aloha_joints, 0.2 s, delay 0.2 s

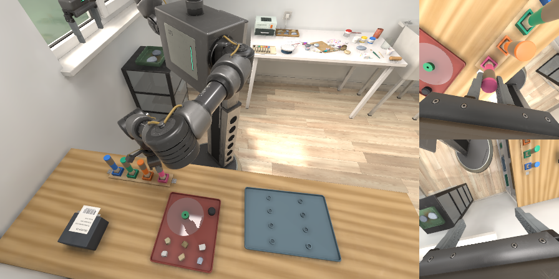R joints 158 25 -121 116 -74 54 -138, 390 -229 1351, 1 -9 -100, 79 61 -5, 110. L joints 90 27 -114 116 -68 -10 -24, 437 190 927, 0 0 -100, -35 -94 0, 29. Torso joints 826. Base. Camera 522 675 1646, -39 -50 -78, -78 63 -2
[1.578, 0.470, -1.987, 2.016, -1.188, -0.172, -0.417, 0.26, 2.759, 0.444, -2.110, 2.033, -1.293, 0.939, -2.413, 1.00, 0.826, 0.000, 0.000, 0.000]

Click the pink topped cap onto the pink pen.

[1.575, 0.465, -1.990, 2.011, -1.191, -0.167, -0.416, 0.41, 2.760, 0.444, -2.109, 2.034, -1.294, 0.940, -2.413, 1.00, 0.826, 0.000, 0.000, 0.000]
